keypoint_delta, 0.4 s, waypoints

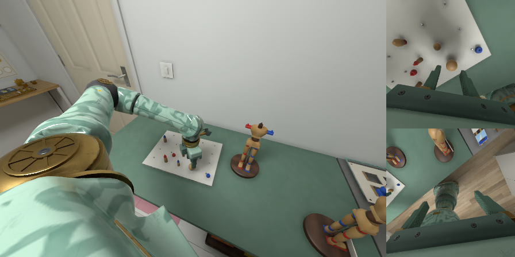R 336 184 0, -1 100 0, 67 0 -74, 110. L -9 511 378, -1 100 0, 37 0 -93, 46. Base. Head 48 40. Camera 586, 0 64 76, 100 0 0

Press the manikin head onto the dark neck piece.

R500500500 L505538499 B500500500
